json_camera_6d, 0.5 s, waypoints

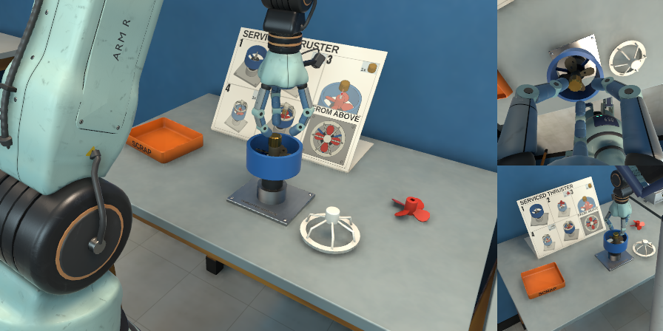R 60 -78 810, -2 86 51, 12 51 -85, 41, tips 0 -29 146, 24 14 147, -24 15 147. Base. Camera 521, 2 -86 -51
{"arm": {"position": [0.060, -0.078, 0.810], "rotation": [0.992, -0.045, 0.115, 0.122, 0.510, -0.852], "gripper": 0.041, "thumb": [0.000, -0.029, 0.146], "index": [0.024, 0.014, 0.147], "middle": [-0.024, 0.015, 0.147]}, "base": [0.000, 0.000, 0.000]}

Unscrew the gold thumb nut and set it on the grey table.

{"arm": {"position": [0.053, -0.055, 0.832], "rotation": [0.987, 0.095, -0.129, -0.160, 0.505, -0.848], "gripper": 0.041, "thumb": [0.000, -0.029, 0.146], "index": [0.025, 0.015, 0.147], "middle": [-0.024, 0.015, 0.147]}, "base": [0.000, 0.000, 0.000]}
